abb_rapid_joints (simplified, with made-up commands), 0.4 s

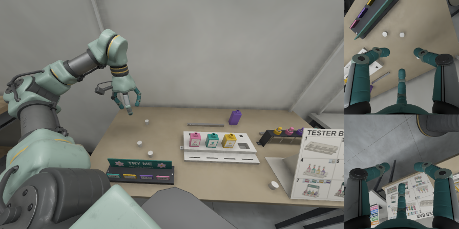R joints 145 79 -115 109 -133 151 85, 334 -458 1150, 0 0 -100, 43 90 0, 58, tips 0 -37 146, 32 19 146, -32 19 147. L joints 120 83 -94 114 -135 147 89, 334 460 1100, -1 0 -100, -42 91 0, 58, tips 0 37 147, 32 -18 146, -33 -18 147. Torso joints 367. Base. Head 36 39. Camera 92 51 1413, 63 46 -63, 59 -81 0
T_ROB_R: MoveAbsJ [144.8,78.6,-114.6,109.3,-132.8,151.4,84.9], v10, fine, tool0;
T_ROB_R: g_MoveTo 58.0;
T_ROB_R: Set_thumb [0.0,-36.5,146.2];
T_ROB_R: Set_index [32.3,18.8,146.1];
T_ROB_R: Set_middle [-32.0,18.7,146.5];
T_ROB_L: MoveAbsJ [119.9,83.1,-93.9,113.7,-134.6,146.8,89.3], v10, fine, tool0;
T_ROB_L: g_MoveTo 57.9;
T_ROB_L: Set_thumb [0.0,37.1,146.8];
T_ROB_L: Set_index [31.7,-18.1,146.3];
T_ROB_L: Set_middle [-32.6,-17.8,146.5];
Set_torso [366.9];
Set_base [0.0,0.0,0.0];
Set_head [36.0,39.0];

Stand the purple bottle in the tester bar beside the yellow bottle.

T_ROB_R: MoveAbsJ [144.8,78.6,-114.6,109.4,-132.8,151.5,85.0], v400, fine, tool0;
T_ROB_R: g_MoveTo 57.7;
T_ROB_R: Set_thumb [0.0,-36.6,146.2];
T_ROB_R: Set_index [32.2,18.6,146.0];
T_ROB_R: Set_middle [-32.1,18.9,146.4];
T_ROB_L: MoveAbsJ [119.9,83.2,-93.9,113.7,-134.6,146.8,89.2], v200, fine, tool0;
T_ROB_L: g_MoveTo 58.2;
T_ROB_L: Set_thumb [0.0,37.5,146.1];
T_ROB_L: Set_index [32.5,-17.4,146.7];
T_ROB_L: Set_middle [-33.1,-17.9,146.3];
Set_base [47.4,-46.0,14.0];
